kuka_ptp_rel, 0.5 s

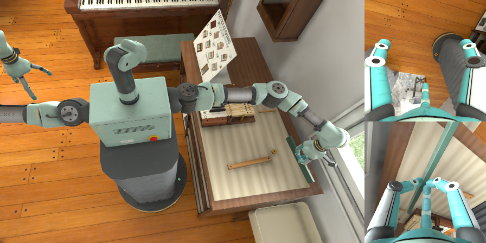R joints 88 90 94 59 55 106 -90, -214 -752 153, -1 0 -100, 4 100 0, 4, tips 0 -14 146, 8 5 143, -1 6 144. L joints 129 89 -101 123 -135 150 -75, 289 453 301, 0 0 -100, 64 -77 0, 142, tips 0 82 147, 71 -41 147, -71 -41 147. Torso joints 336. Base. Camera -415 -82 1082, 46 -13 -88, -18 -98 5

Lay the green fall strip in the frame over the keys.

R: PTP_REL {A1 -0.10, A2 -2.30, A3 -0.24, A4 4.07, A5 0.12, A6 0.32, A7 -1.93}
R: GRIP(21.5)
